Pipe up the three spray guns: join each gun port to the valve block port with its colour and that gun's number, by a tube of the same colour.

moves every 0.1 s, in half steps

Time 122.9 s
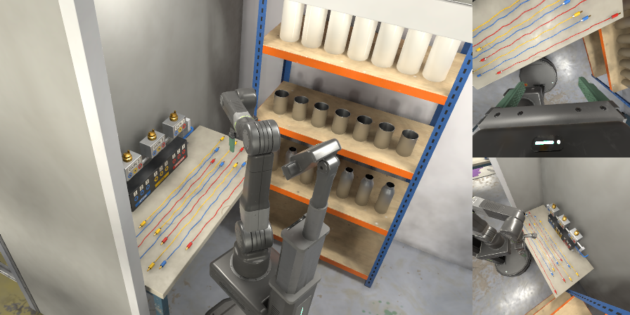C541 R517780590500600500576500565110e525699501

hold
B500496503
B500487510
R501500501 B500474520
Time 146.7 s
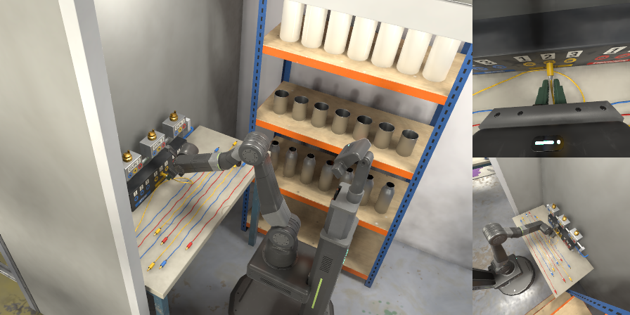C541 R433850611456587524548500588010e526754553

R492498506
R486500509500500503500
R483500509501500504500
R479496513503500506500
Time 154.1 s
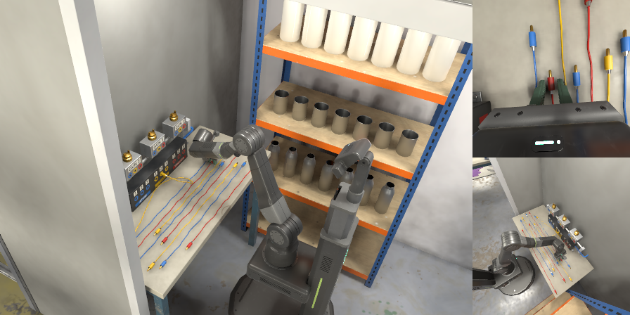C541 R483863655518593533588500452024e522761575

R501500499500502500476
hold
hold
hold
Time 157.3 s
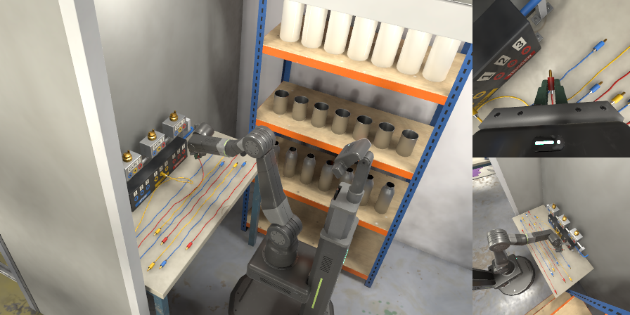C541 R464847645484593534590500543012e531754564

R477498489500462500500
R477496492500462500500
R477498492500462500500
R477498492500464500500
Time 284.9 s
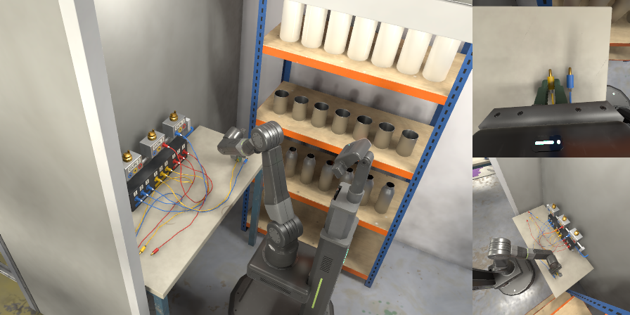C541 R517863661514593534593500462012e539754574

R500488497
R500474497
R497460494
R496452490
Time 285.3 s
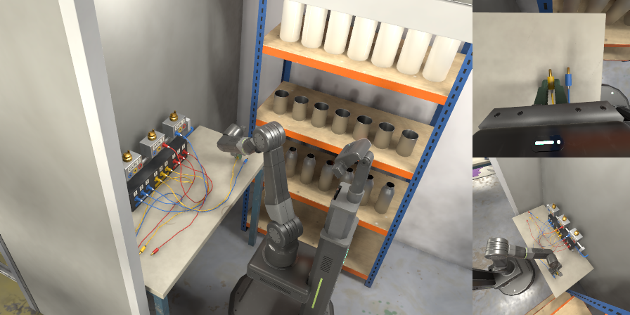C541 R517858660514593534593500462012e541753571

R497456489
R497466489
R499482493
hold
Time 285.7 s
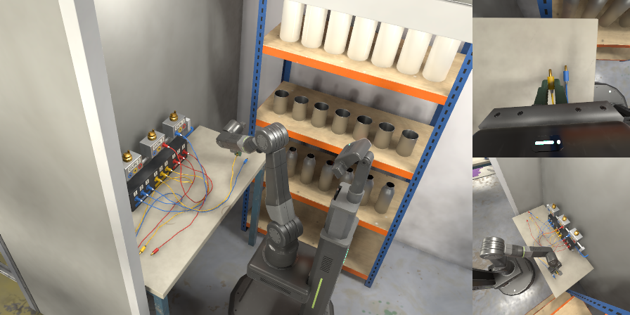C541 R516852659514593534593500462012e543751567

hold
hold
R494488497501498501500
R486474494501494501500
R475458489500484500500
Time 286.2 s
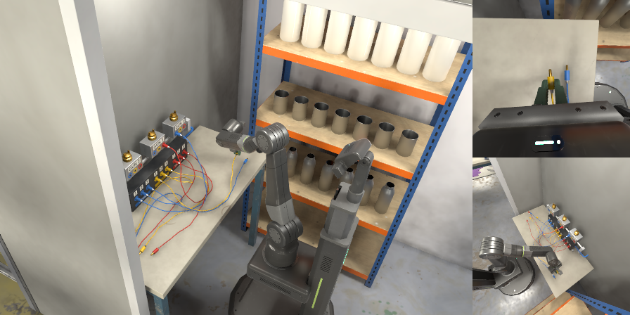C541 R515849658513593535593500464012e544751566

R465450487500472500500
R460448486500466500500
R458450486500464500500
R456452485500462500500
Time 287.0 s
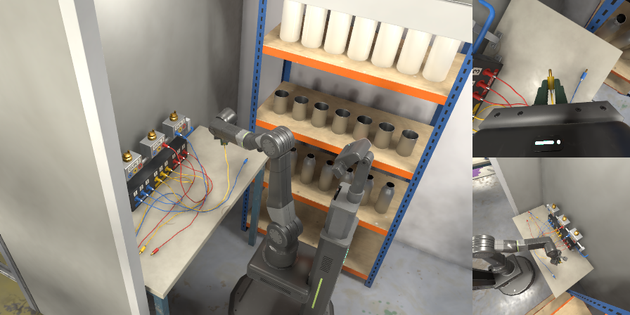C541 R496829653494593537599500516012e548748557

R452458483500464500500
R450458485501464501500
R450460485500462500500
R450462485499462501500
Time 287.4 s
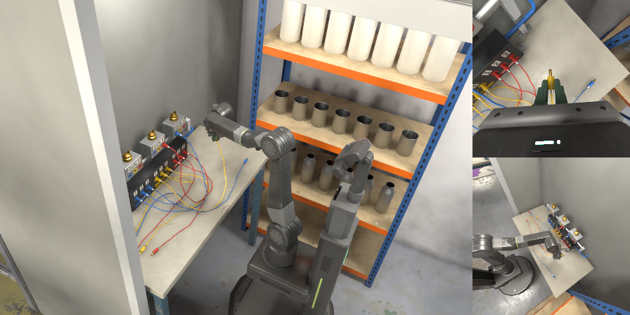C541 R485820649484593534590499543012e547748556

R449462486499462501500
R448464487500462500500
R446466486500464500500
R445470487500464500500
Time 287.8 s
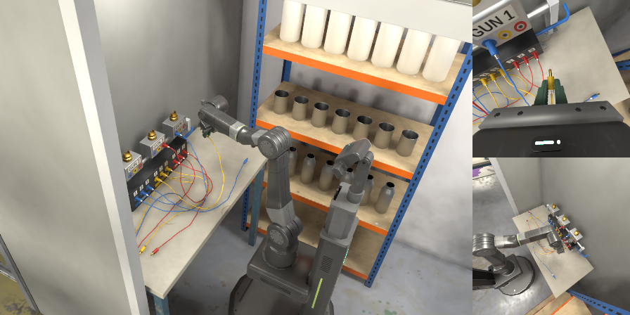C541 R474812646476593528575500566012e544749557

R443472492501462501500
R439482496500462503500
R438490500499466501500
R443504509500476500500
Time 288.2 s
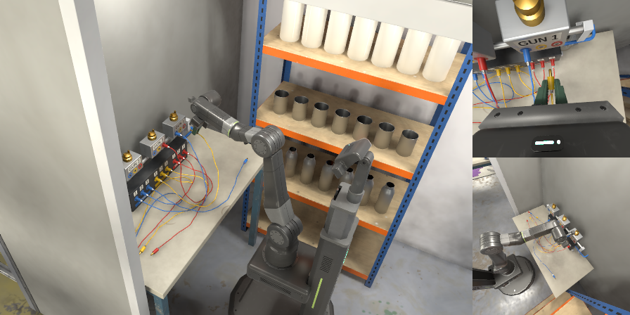C541 R460808645468593520554500584012e538751562

R453514513500486500500
R470514510
R484510507
R494504503501500501500
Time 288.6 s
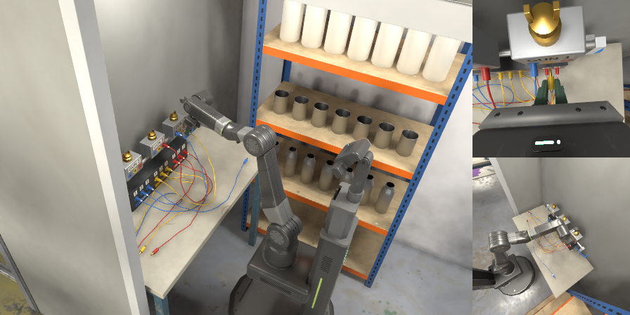C541 R453811648467593518548500588012e532754566

hold
hold
hold
hold
R494496503
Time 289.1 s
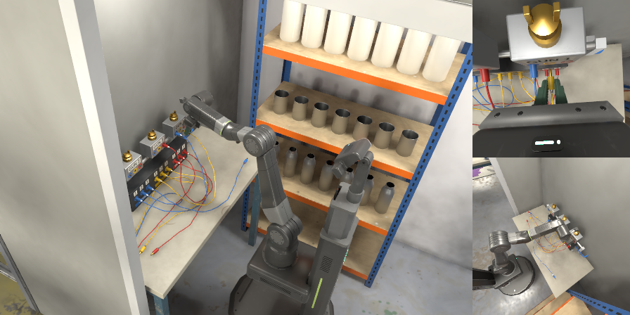C541 R452812648467593518548500588012e532754566

R487496507
R483498509
R483500509501500501500
R482498510503500503500
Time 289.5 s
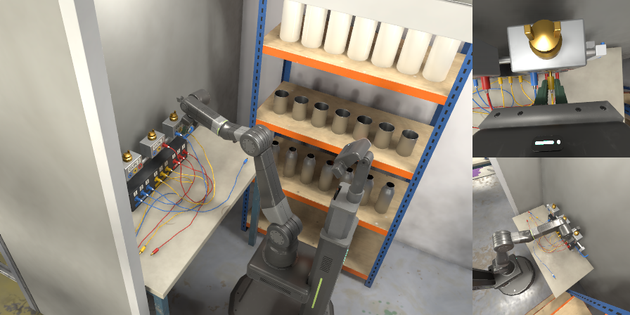C541 R449812650467593518548500588012e529756569

R480498511501500504500
R476500513503500506500
R475500514
R475500514504500507500
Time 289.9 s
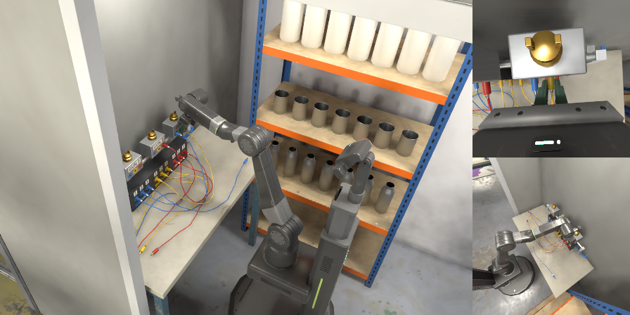C541 R447812652467593518548500588012e526758571

R477500511
hold
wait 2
R492500503503500503500
R503500497501500499500
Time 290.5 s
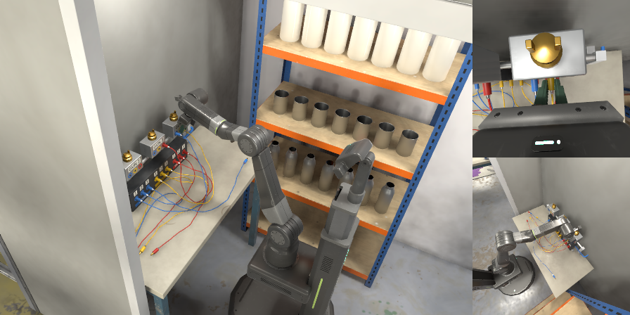C541 R447811652466592518548500588012e526758571

R507498496
R508498494
hold
R506498494499500499500
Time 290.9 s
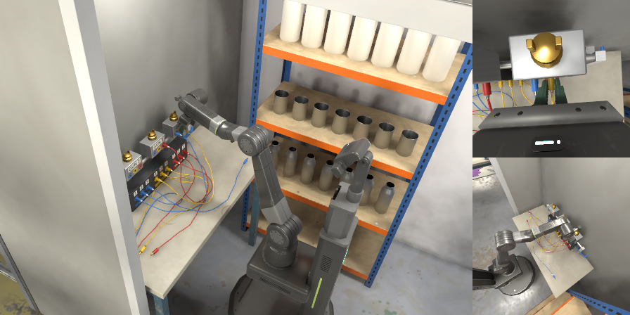C541 R447811652466592519548500588012e527757570

hold
hold
R506498494499500499512
hold
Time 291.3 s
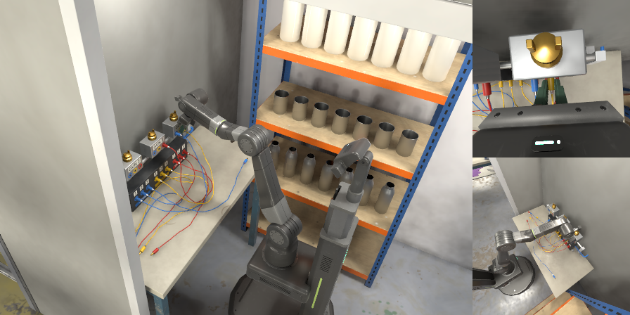C541 R447811652466592519548500588012e527757570

R504498496
hold
hold
R501500499
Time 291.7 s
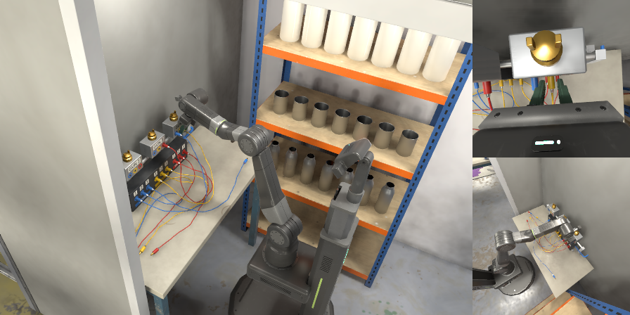C541 R447811651467593518548500588024e527757570

hold
hold
R508488494
R516476487
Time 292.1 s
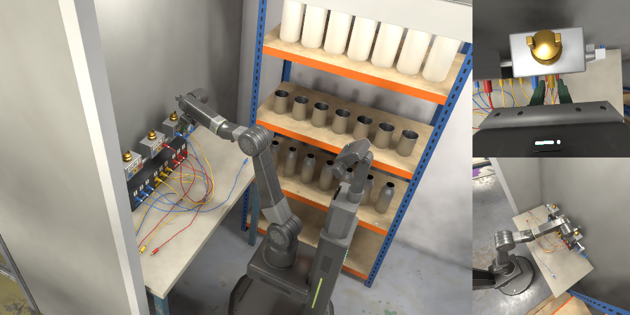C541 R448811651467593518548500588024e527757570

R525458472500496500500
R527448453500490500500
R512456428500480500500
R493474411500470500500
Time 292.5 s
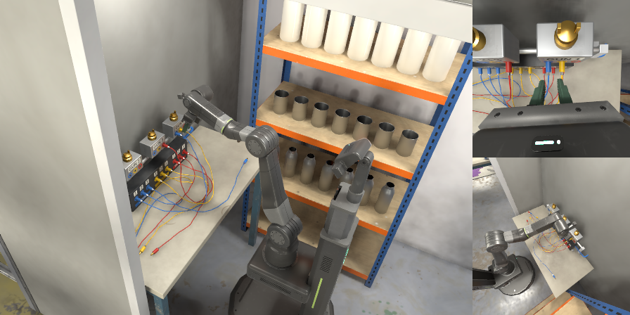C541 R451801639465593515538500592024e534753563

R480492404500464500500
R474502407500464500500
R471510410500464500500
R470514411500462500500
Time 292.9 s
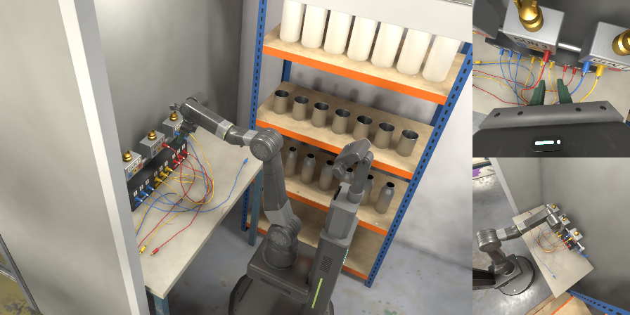C541 R445802619463593505512499599024e537750556

R470516414500462500500
R469520415499462499500
R469524415499464499500
R467524417499464501500
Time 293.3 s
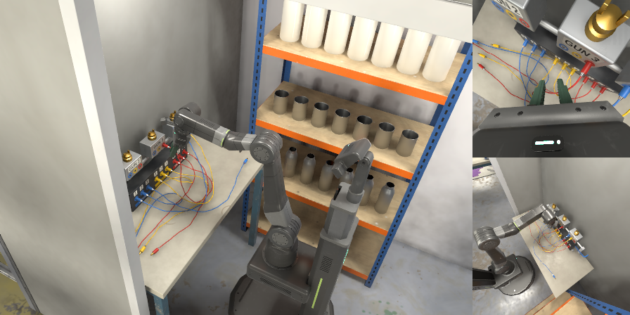C541 R438807600464593494484500599024e537750552

R469526418499462501500
R469528418500462500500
R467530420500464500500
R469532421499464501500
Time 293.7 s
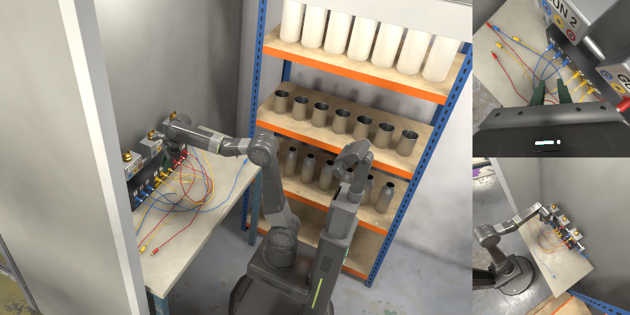C541 R431814583466593484457500590024e534750549

R469536421499462501500
R469536424500462500500
R469538424500464500500
R469538424500464500500
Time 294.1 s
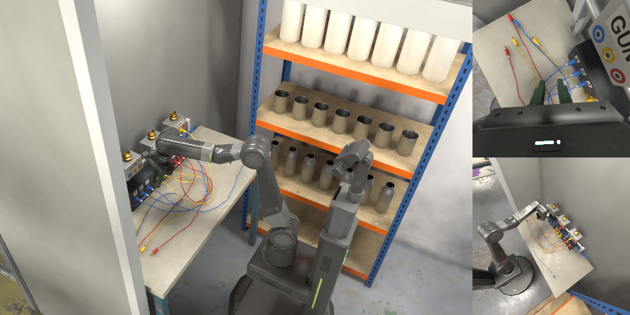C541 R424822566472593476433500575024e527752547

R470540425500464500500
R470542428500464500500
R469544429499462501500
R469546432499462501500
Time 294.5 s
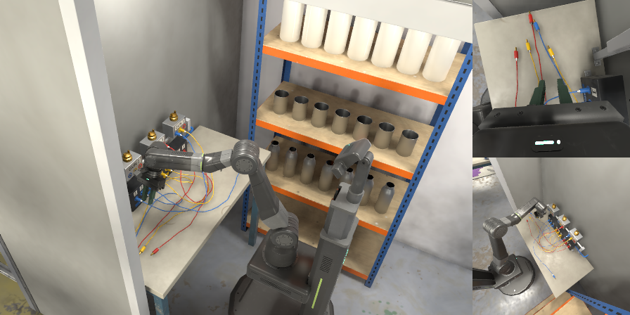C541 R417832550480593469415500553024e518756544

R470548434500464500500
R470550434500464500500
R470552439499466501500
R472554446499472501500
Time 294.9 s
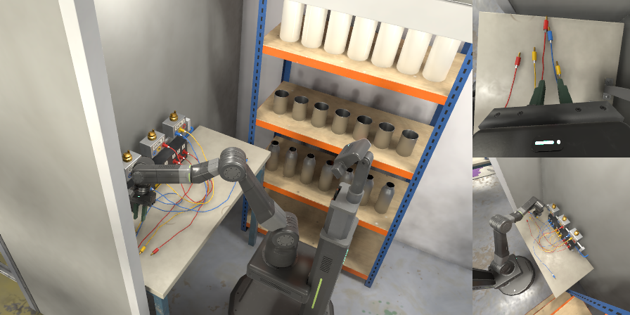C541 R410844536489593464404500529024e506763540

R477548458500482500500
R482540470500490500500
R489526483
R494516492
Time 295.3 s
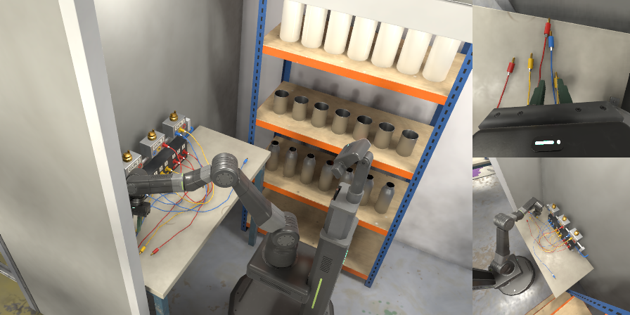C541 R406852530492593464402500522024e499768537

hold
hold
hold
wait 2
R503498503
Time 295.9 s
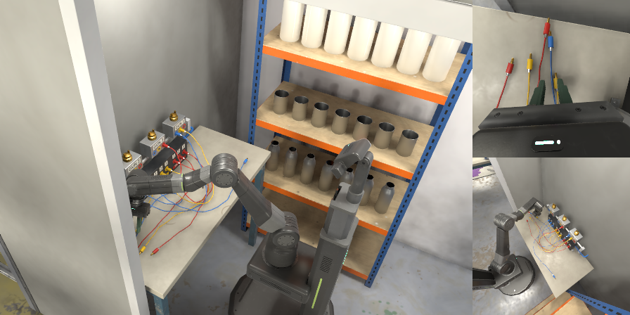C541 R406852530492593464403500522024e499768537

R504498504
hold
hold
hold
R496504504494506503497
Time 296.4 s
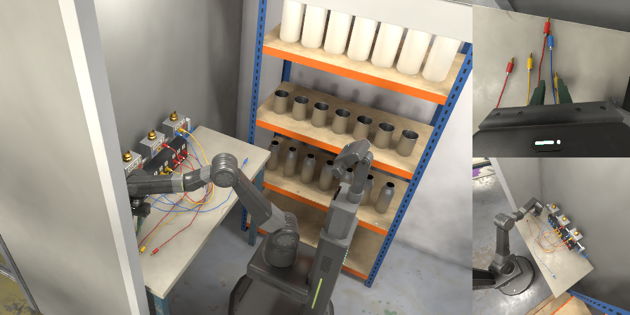C541 R406852530492593464403500522024e499768537

R490512507489514503500
R487520510484520504500
R486526509482522507500
R492530506486514506500
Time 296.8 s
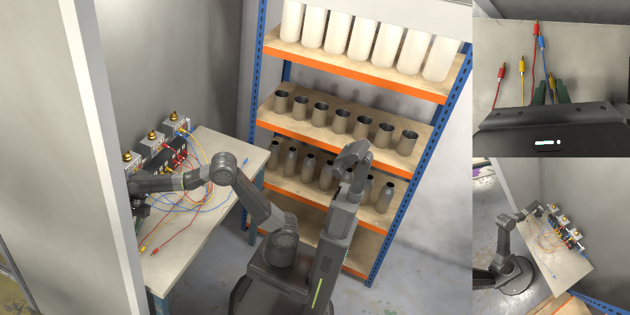C541 R403857532483588456406500535021e498769541

R497532503494506503500
R500522500
R501508501
R493500504
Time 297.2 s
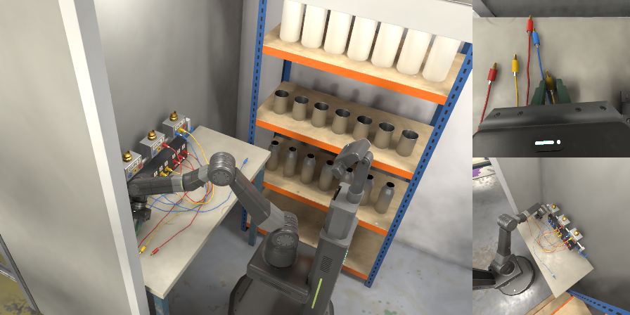C541 R402862532481587454407500538021e496770541

R486498506
R484498507
R489498506
R494502503
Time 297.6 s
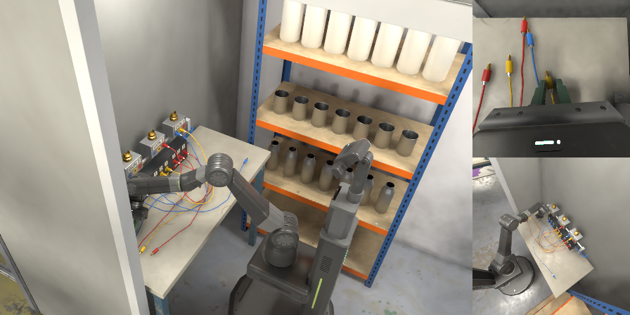C541 R399862533481587454407500538021e494772542

R500504500
R503504500
R503504500
hold
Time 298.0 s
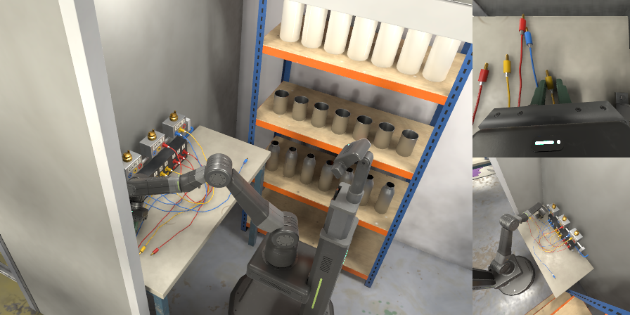C541 R399863533481587454407500538021e493773542

hold
R501498501500500500479
hold
hold
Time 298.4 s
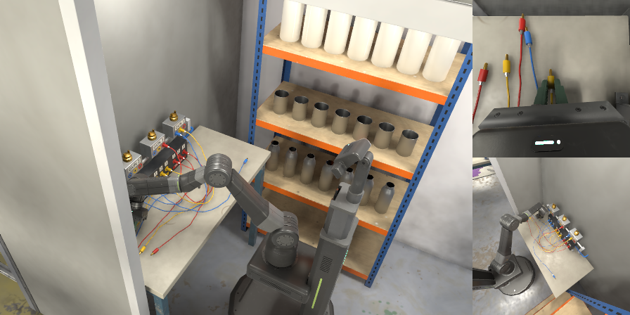C541 R399863534481587454407500538013e493773542

hold
R503496500
R503486500
R506474500
R513460501
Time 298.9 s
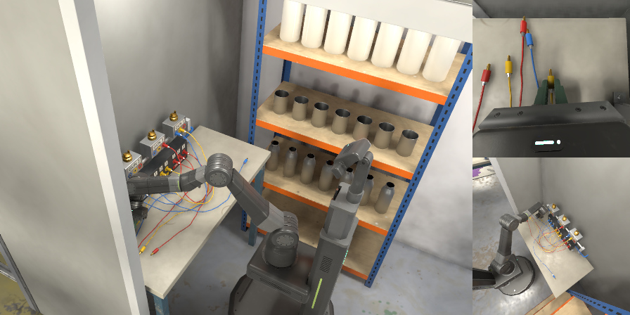C541 R399861533481587454407500538012e494772542

R518452501
R521456501
R521466501
R516480501
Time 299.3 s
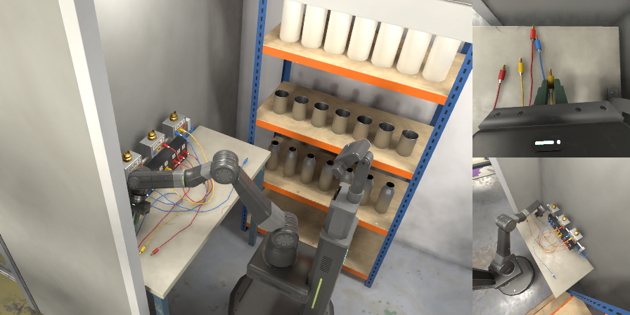C541 R402853534481587454407500538012e500767542

hold
hold
hold
R504488504500502500500
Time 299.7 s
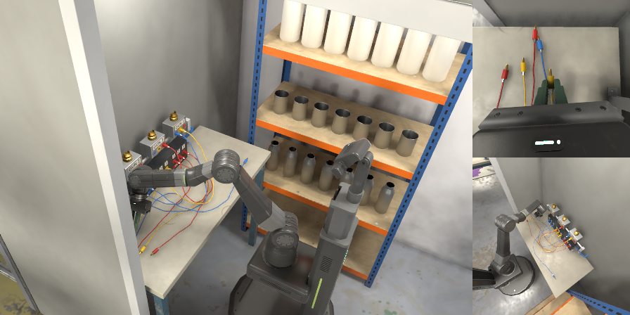C541 R403851534481587454407500538012e500767542

R507476510500506500500
R511466517500518500500
R514462520499530501500
R513460521499534501500
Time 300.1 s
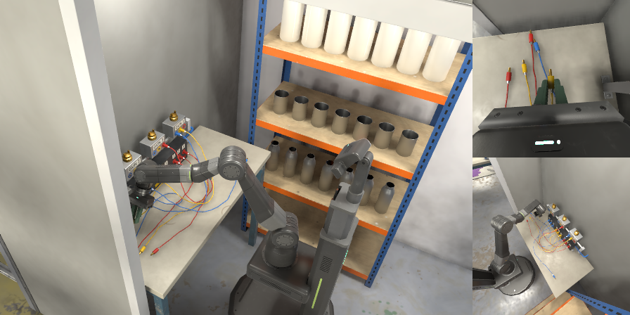C541 R406844537474586457415500552012e506763542

R513464521500534500500
R511466523501536499500
R511464523500536500500
R514466523500536500500
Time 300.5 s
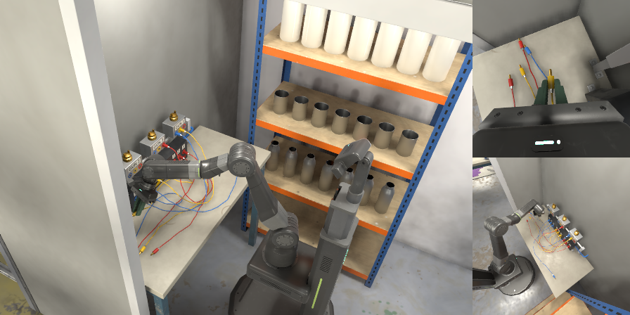C541 R408837542464587466432500573012e515758542

R514466523501536501500
R511466523501536501500
R513466524500534500500
R514468525500534500500
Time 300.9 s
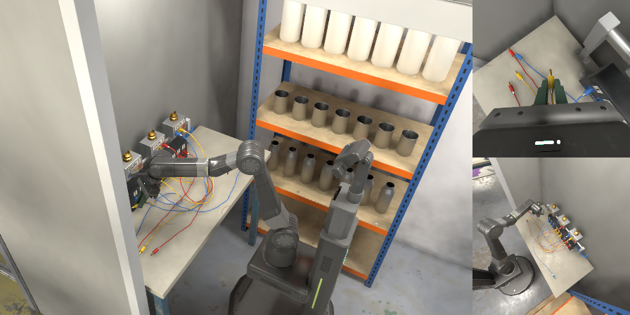C541 R410830548456587477453500589012e523754541

R514468525500536500500
R514468525500536500500
R513466527500536500500
R513466527500536500500
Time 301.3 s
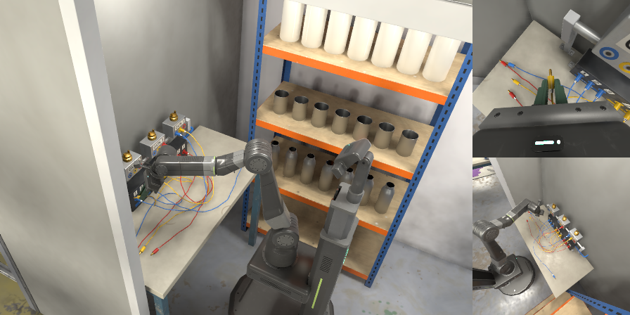C541 R412823553451587489479500598012e529751540

R514468525500536500500
R513468527500534500500
R514468528500534500500
R514470528500536500500
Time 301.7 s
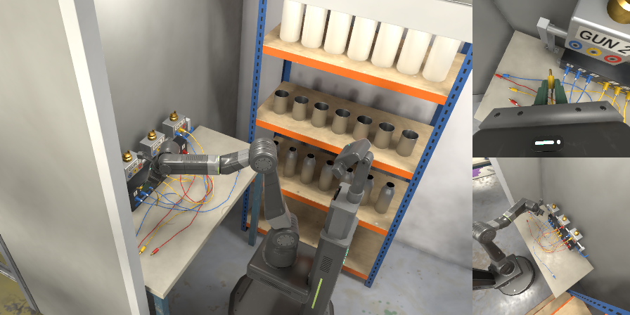C541 R415816559450587502506500600012e533750539

R513470530503536500500
R511470531501536501500
R509470534500536500500
R506474537500536500500
